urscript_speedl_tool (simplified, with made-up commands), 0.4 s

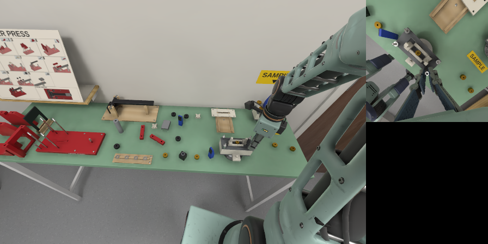R 286 548 333, 0 100 0, 55 0 83, 10. Base. Camera 653, 0 77 64, 100 0 0

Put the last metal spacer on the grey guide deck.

speedl(in_tool([0.000, 0.000, 0.014, 0.00, 0.00, 0.00]), a=5)
rq_move(255)
set_base([0.000, 0.000, 0.000])
